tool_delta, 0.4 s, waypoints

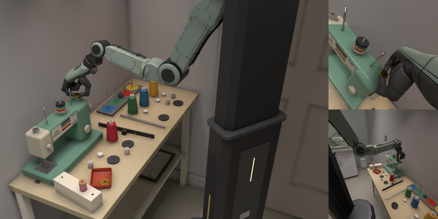R -387 866 1473, 0 100 1, -100 0 8, 9, tips 23 36 127, 24 75 129, 8 52 85, -14 49 75. Base. Camera 1102, 0 54 84, 100 0 0

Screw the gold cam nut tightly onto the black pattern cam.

R500500493500500500491t500508497i501491498m500500495r500501496 B500500500
